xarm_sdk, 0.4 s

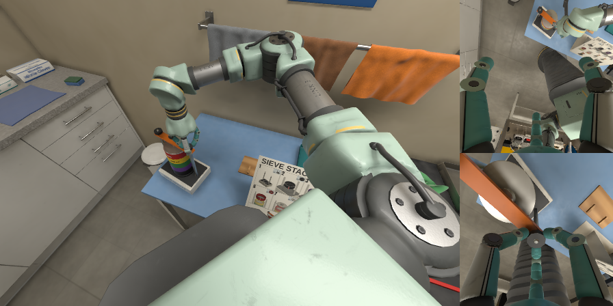R 502 -119 1066, 0 -1 -100, -73 -69 1, 29, tips 0 -23 147, 18 11 147, -19 11 147. L 478 70 1532, 0 0 -100, 0 -100 0, 142, tips 0 82 147, 71 -41 147, -71 -41 147. Base. Head -32 52. Camera 91 -41 1531, 52 -33 -79, -53 -85 0
right.set_servo_cartesian([502.1, -119.0, 1065.7, 179.4, -0.4, -46.7])
right.set_gripper_position(171)
right.move_thumb(0.0, -23.1, 146.9)
right.move_index(18.3, 10.8, 147.2)
right.move_middle(-19.4, 11.2, 146.9)
left.set_servo_cartesian([478.5, 69.6, 1531.7, -180.0, 0.0, 0.0])
left.set_gripper_position(850)
left.move_thumb(0.0, 82.0, 146.6)
left.move_index(71.1, -41.0, 146.5)
left.move_middle(-71.1, -41.0, 146.5)
base.move(0.0, 0.0, 0.0)
head.move(-32.0, 52.0)

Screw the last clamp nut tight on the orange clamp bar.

right.set_servo_cartesian([501.8, -119.3, 1065.6, 179.4, -0.3, -46.7])
right.set_gripper_position(66)
right.move_thumb(0.0, -12.1, 143.3)
right.move_index(5.8, 3.0, 141.1)
right.move_middle(-8.5, 5.1, 141.8)
left.set_servo_cartesian([478.2, 69.1, 1531.8, -180.0, 0.0, 0.0])
base.move(0.1, 0.0, 0.0)
